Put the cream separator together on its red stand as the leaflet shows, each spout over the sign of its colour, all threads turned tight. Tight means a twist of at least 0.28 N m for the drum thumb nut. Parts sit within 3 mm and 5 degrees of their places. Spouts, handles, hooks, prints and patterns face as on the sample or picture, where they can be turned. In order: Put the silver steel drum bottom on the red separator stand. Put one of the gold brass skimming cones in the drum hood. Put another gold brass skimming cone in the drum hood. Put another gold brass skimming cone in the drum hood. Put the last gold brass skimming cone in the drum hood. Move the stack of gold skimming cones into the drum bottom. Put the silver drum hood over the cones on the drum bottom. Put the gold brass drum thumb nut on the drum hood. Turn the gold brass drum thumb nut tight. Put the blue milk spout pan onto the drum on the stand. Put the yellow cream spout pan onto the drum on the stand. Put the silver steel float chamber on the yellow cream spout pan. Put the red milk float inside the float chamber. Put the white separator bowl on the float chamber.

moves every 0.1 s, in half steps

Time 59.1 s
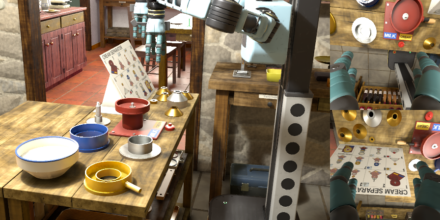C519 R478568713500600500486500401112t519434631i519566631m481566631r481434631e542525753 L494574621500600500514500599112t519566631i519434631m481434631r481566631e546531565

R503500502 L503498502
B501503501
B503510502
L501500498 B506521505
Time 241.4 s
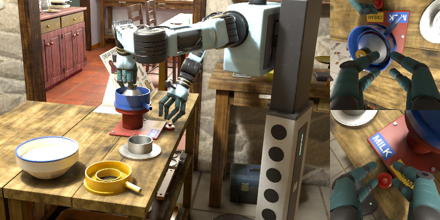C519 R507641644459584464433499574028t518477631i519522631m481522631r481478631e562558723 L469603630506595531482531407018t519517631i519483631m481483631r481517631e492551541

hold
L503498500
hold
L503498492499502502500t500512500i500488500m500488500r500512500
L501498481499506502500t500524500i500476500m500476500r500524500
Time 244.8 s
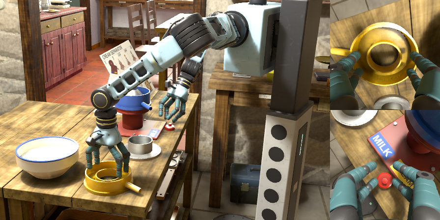C519 R507641644459584464433499574028t518477631i519522631m481522631r481478631e562558723 L460642533500600500412500547087t519552631i519448631m481448631r481552631e519540519

L504540501t500496500i500505500m500505500r500496500
L504532501t500496500i500505500m500505500r500496500
L503522500500500500500t500496500i500505500m500505500r500496500
Lt500496500i500505500m500505500r500496500
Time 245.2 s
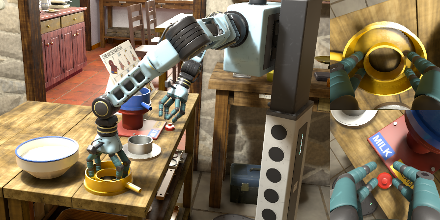C519 R507641644459584464433499574028t518477631i519522631m481522631r481478631e562558723 L461648533500600500411500546077t519547631i519454631m481454631r481547631e517542520

Lt500496500i500505500m500505500r500496500
Lt500496500i500505500m500505500r500496500
Lt500496500i500505500m500505500r500496500
Lt500496500i500505500m500505500r500496500
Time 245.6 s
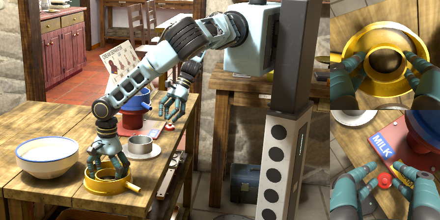C519 R507641644459584464433499574028t518477631i519522631m481522631r481478631e562558723 L460649533500600500411500546067t519542631i519459631m481459631r481543631e516542521

Lt500501500i500500499m500501500r500495500
Lt500497500i500506500m500506500r500494500
Lt500489499i500517498m500517498r500484499
L503496500t500482498i500527496m500527496r500473496
L503494500t500482498i500528495m500529495r500471495
L503490500i500528495
L503486502
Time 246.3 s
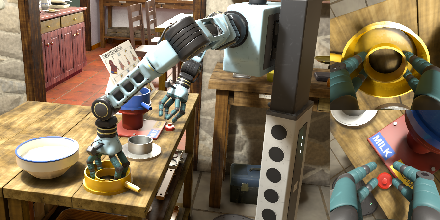C519 R507641644459584464433499574028t518477631i519522631m481522631r481478631e562558723 L460649533500600500411500546063t519540631i519461631m481461631r481541631e516542521

L503486502
Lt499483498
hold
hold
L502478504500498500500e512500494
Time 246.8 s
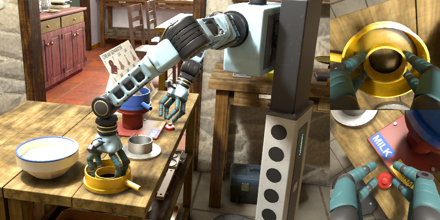C519 R507641644459584464433499574028t518477631i519522631m481522631r481478631e562558723 L461647533500600500411500546063t519540631i519461631m481461631r481541631e517541520

L505458511500496500500
L506436529500490500500
L506424549500486500500
L509412576500480500500
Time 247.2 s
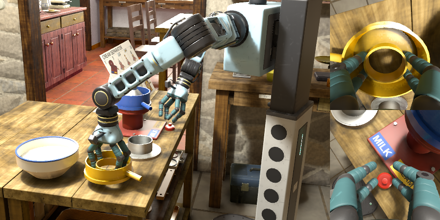C519 R507641644459584464433499574028t518477631i519522631m481522631r481478631e562558723 L461640537500600500409500542063t519540631i519461631m481461631r481541631e521540519

L510402599500474500500
L514398617500468500500
L515396629500464500500
L516400638500460500500e476510510
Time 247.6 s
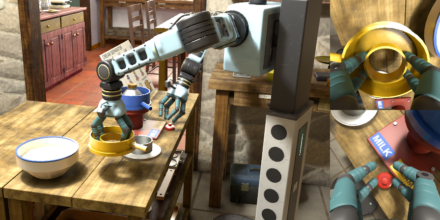C519 R507641644459584464433499574028t518477631i519522631m481522631r481478631e562558723 L462624554499600500404500528063t519540631i519461631m481461631r481541631e523537518

L515404642500458500500e459522515
L517408646501456498500e444532523
L516410648503454500500
L516414651503454500500
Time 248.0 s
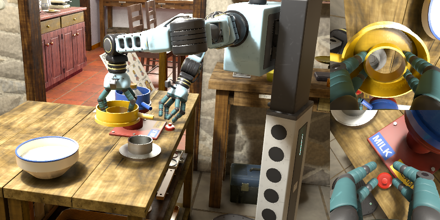C519 R507641644459584464433499574028t518477631i519522631m481522631r481478631e562558723 L465609576500600500400500504063t519540631i519461631m481461631r481541631e516541521

L517418653502454501500
L517424656500454500500
L519428657501454498500
L519434660501456498500
